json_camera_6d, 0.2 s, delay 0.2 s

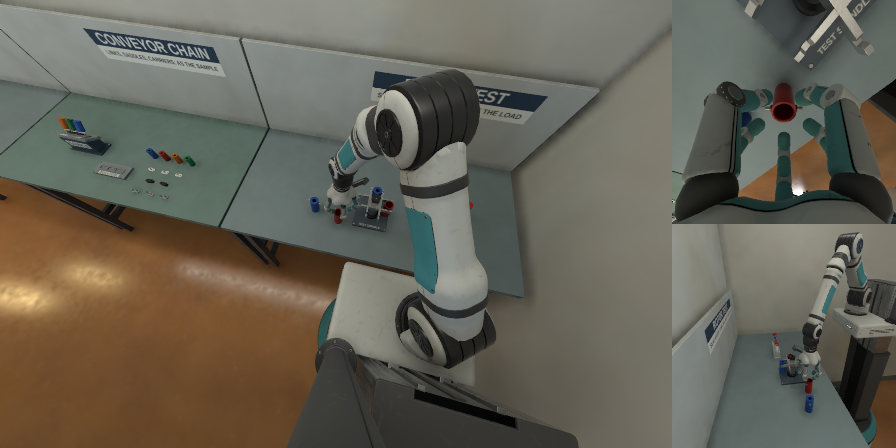R 20 -68 907, 0 43 90, -47 80 -38, 52, tips 0 -35 147, 32 -10 147, 20 28 147, -20 28 147, -32 -11 146. Base. Camera 1723, 0 -43 -90
{"arm": {"position": [0.020, -0.068, 0.907], "rotation": [0.882, 0.427, -0.199, -0.471, 0.797, -0.378], "gripper": 0.052, "thumb": [0.000, -0.035, 0.147], "index": [0.032, -0.010, 0.147], "middle": [0.020, 0.028, 0.147], "ring": [-0.020, 0.028, 0.147], "little": [-0.032, -0.011, 0.146]}, "base": [0.000, 0.000, 0.000]}

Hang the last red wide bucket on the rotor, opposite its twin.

{"arm": {"position": [0.019, -0.063, 0.914], "rotation": [0.896, 0.403, -0.186, -0.444, 0.813, -0.377], "gripper": 0.052, "thumb": [0.000, -0.034, 0.147], "index": [0.033, -0.010, 0.146], "middle": [0.020, 0.028, 0.146], "ring": [-0.020, 0.027, 0.147], "little": [-0.032, -0.011, 0.146]}, "base": [0.000, 0.000, 0.000]}
